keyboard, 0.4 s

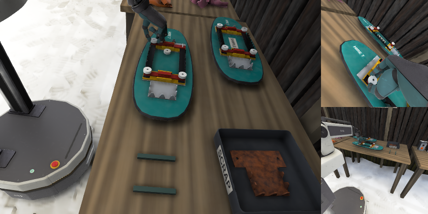R 17 419 757, -2 100 0, 99 2 12, 19, tips 15 30 122, 23 63 123, 6 65 123, -8 28 65, -17 31 57. Base. Camera 1338, 8 73 68, 99 -10 0

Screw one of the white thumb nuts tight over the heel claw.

> d1 e45 x15 ring 0 1 -1
